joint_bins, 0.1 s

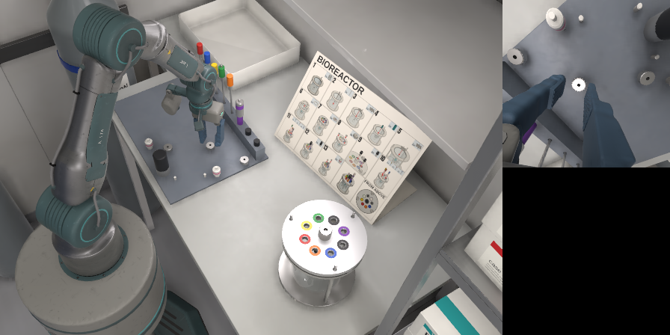R joints -1 28 118 0 34 -14, 498 4 55, -1 0 -100, -26 97 0, 36. Torso joints 174. Base. Camera -248 -668 1223, 50 34 -80, 56 -83 0

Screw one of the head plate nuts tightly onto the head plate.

128 130 128 128 126 128 101 128 128 128 128
